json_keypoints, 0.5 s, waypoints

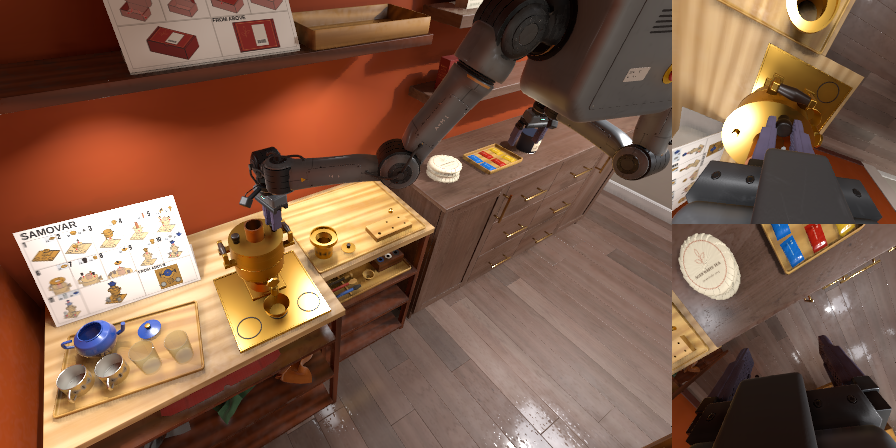R 367 -269 1108, 16 -1 -99, -7 -100 0, 94. L 218 712 1037, -1 1 -100, -88 -47 0, 23. Base. Camera -566 763 1732, 71 -22 -67, -28 -96 3
{"right": {"points": [348.5, -268.5, 1226.5, 371.2, -212.6, 1108.2, 363.6, -326.3, 1107.8]}, "left": {"points": [219.4, 709.9, 1157.2, 199.3, 701.4, 1037.2, 237.3, 721.6, 1037.2]}, "base": [0.0, 0.0, 0.000]}

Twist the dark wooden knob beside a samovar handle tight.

{"right": {"points": [348.4, -268.9, 1226.6, 371.2, -213.1, 1108.2, 363.6, -326.8, 1108.0]}, "left": {"points": [219.2, 709.5, 1156.5, 193.0, 695.7, 1036.7, 242.9, 725.3, 1036.4]}, "base": [0.0, -0.1, 0.000]}
